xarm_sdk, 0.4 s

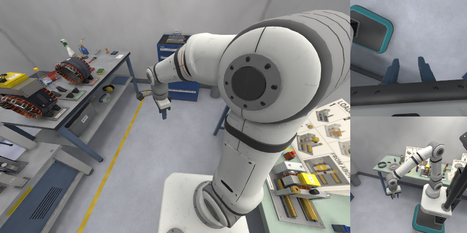R 403 253 229, 1 0 -100, 86 50 1, 38. Base. Head 4 49. Camera 0 156 684, 65 5 -76, 8 -100 0
arm.set_servo_cartesian([403.0, 253.1, 228.6, 179.5, 0.0, 120.3])
arm.set_gripper_position(291)
base.move(0.0, 0.0, 0.0)
head.move(4.5, 49.3)

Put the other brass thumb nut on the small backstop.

arm.set_servo_cartesian([403.3, 253.1, 228.4, 179.5, 0.0, 120.3])
base.move(95.4, 0.0, 0.0)
head.move(4.3, 49.4)
